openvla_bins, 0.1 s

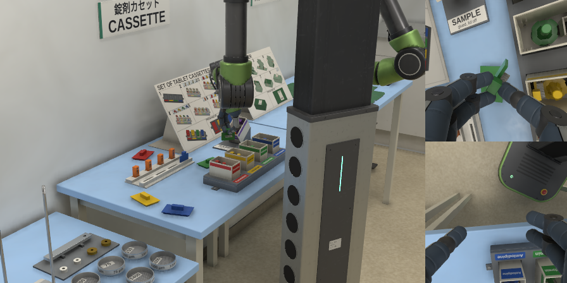R 398 -49 2167, -1 94 34, -55 28 -79, 68, tips 0 -43 145, 12 42 147, -12 42 147. L 58 -46 2169, -7 74 67, 59 57 -57, 3, tips 0 10 145, 12 -12 147, -12 -7 146. Base. Camera 860, 0 -94 -35

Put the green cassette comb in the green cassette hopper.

128 128 128 128 128 128 138 128 128 128 128 128 128 128 128 128 137 126 131 118 109 115 0 128 128 128 128 128 128 128 128 128 128 128 128
